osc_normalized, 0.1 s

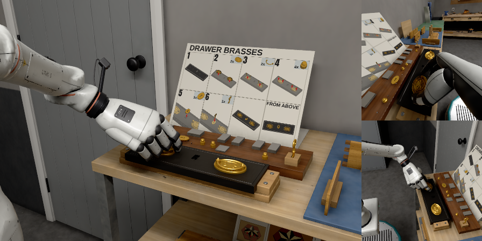R 555 32 66, 60 -1 -80, 0 -100 0, 53, tips 22 15 176, 21 117 178, 9 62 105, -14 58 92, -31 56 83. Base. Camera -158 -458 471, 80 47 -37, 50 -87 -3

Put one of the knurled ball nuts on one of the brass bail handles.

[0.001, 0.005, 0.045, 0.000, 0.000, 0.000, 0.23, 0.000, 0.000, 0.000, 0.000, 0.000, 0.000, 0.000, 0.000, 0.000, 0.000, -0.007, 0.001, -0.003, -0.006, 0.007, 0.000, 0.000, 0.000]
